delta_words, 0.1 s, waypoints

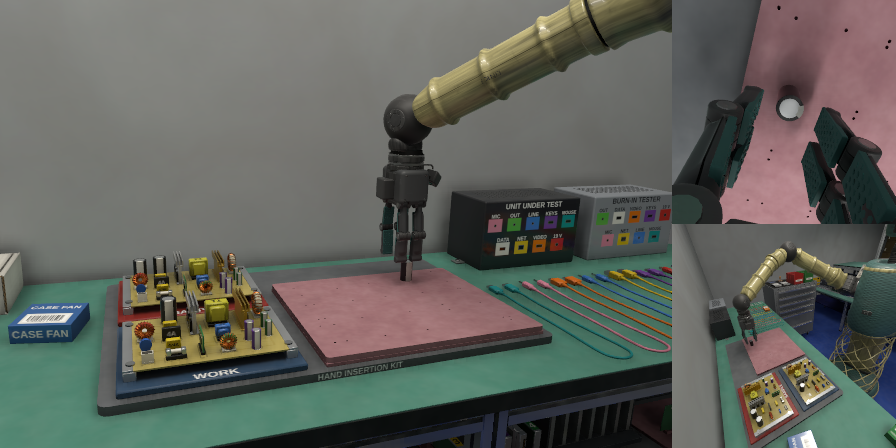R 126 271 968, 0 100 0, 35 0 -94, 44. Camera 359, 1 23 97, 100 -3 0

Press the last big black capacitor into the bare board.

R left 1 near 1 ccw 1
